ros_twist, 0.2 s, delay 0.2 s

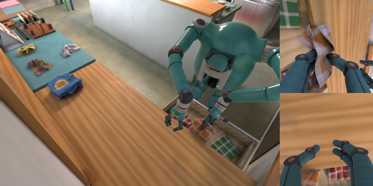R 612 -9 889, 25 -4 -97, -20 -98 -1, 29, tips 0 -24 146, 12 23 147, -12 22 147. L 473 135 855, 63 -11 -77, 72 -28 63, 0, tips 0 6 146, 12 -6 148, -12 -6 148. Base. Camera 1125 181 1761, -51 -44 -74, -65 76 0

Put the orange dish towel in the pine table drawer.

right_twist: {linear: {x: 0.000, y: 0.000, z: 0.000}, angular: {x: 0.00, y: 0.00, z: 0.00}}
right_gripper: {position: 0.030}
right_thumb: {thumb_x: 0.000, thumb_y: 0.000, thumb_z: 0.000}
right_index: {index_x: 0.000, index_y: 0.000, index_z: 0.000}
right_middle: {middle_x: 0.000, middle_y: 0.000, middle_z: 0.000}
left_twist: {linear: {x: 0.015, y: -0.008, z: -0.025}, angular: {x: 0.04, y: 0.00, z: -0.09}}
left_gripper: {position: 0.000}
left_thumb: {thumb_x: 0.000, thumb_y: 0.000, thumb_z: 0.000}
left_index: {index_x: 0.000, index_y: 0.000, index_z: 0.000}
left_middle: {middle_x: 0.000, middle_y: 0.000, middle_z: 0.000}
cmd_vel: {linear: {x: 0.000, y: 0.000}, angular: {z: 0.00}}
